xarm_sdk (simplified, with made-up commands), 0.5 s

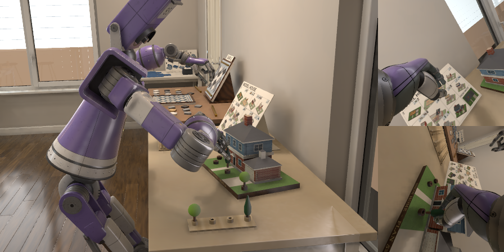R 431 0 84, 63 -7 -78, 12 99 1, 7, tips 15 30 124, 15 61 125, 6 44 63, -10 42 56. L 421 413 317, 40 -14 -91, -85 31 -42, 12, tips 14 -33 124, 23 -61 125, 6 -61 125, -10 -40 66. Base. Camera 150 -1354 592, 10 96 -27, 99 -11 -2
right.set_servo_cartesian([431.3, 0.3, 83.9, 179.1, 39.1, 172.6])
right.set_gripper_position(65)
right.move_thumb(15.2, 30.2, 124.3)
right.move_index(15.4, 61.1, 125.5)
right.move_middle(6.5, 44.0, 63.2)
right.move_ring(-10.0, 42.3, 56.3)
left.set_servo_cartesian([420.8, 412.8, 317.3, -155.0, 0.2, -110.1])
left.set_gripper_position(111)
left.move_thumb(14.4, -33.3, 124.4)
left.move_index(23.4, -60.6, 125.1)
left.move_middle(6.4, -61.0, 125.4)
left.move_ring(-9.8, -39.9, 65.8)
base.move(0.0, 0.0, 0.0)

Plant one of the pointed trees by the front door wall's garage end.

right.set_servo_cartesian([431.3, 0.5, 69.5, 179.1, 39.1, 172.6])
right.set_gripper_position(0)
right.move_thumb(16.2, 43.3, 120.6)
right.move_index(18.0, 48.8, 121.5)
right.move_middle(6.4, 44.0, 63.1)
right.move_ring(-9.9, 41.5, 56.8)
left.set_servo_cartesian([421.1, 412.8, 317.4, -155.0, 0.2, -110.2])
left.move_thumb(14.5, -33.1, 124.4)
left.move_index(23.4, -61.2, 125.1)
left.move_middle(6.4, -60.4, 125.3)
left.move_ring(-9.8, -40.0, 65.5)
base.move(0.0, 0.1, 0.0)
